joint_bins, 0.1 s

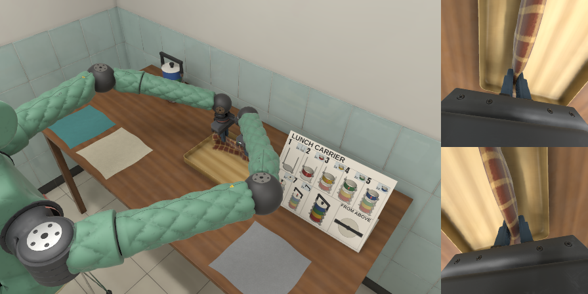R joints 91 34 -104 80 88 -73 -41, 943 -192 865, 11 0 -99, 99 -3 11, 18. L joints 91 14 -105 70 90 -73 -34, 943 -49 864, 11 0 -99, -99 3 -11, 8. Torso joints 639. Base. Camera 13 -840 1931, 55 49 -68, 66 -75 -1

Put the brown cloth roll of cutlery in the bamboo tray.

128 128 128 128 125 130 129 34 128 128 127 129 126 131 129 16 128 128 128 128
